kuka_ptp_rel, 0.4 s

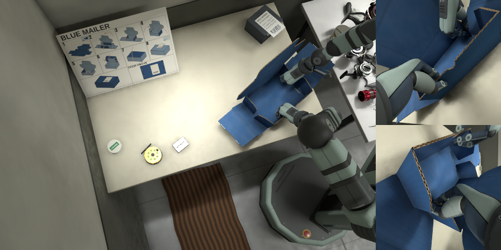R joints 118 15 3 105 -13 4 -94, 491 -205 34, 23 -30 -93, 26 93 -24, 0, tips 14 29 105, 17 39 104, 3 38 101, -10 38 100. L joints 109 -12 50 113 56 38 21, 421 -43 64, 9 -2 -100, -97 22 -9, 0, tips 13 -31 104, 17 -40 105, 6 -40 104, -11 -40 102. Torso joints 756. Base. Camera 478 509 1291, 18 -22 -96, -80 -60 -1

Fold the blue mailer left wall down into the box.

R: GRIP(0.1)
L: PTP_REL {A1 0.16, A2 0.85, A3 0.02, A4 -1.92, A5 -1.79, A6 -2.31, A7 -2.82}
